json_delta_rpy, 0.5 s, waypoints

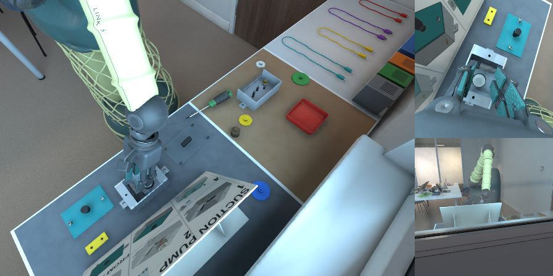R 701 -434 80, -4 -44 -90, -100 7 1, 40. Camera 960 -454 645, -28 37 -89, 80 60 -1

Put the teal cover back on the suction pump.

{"arm": {"position": {"x": -34.2, "y": -63.9, "z": 11.4}, "rotation": {"roll": 11.2, "pitch": -0.9, "yaw": 35.6}}}
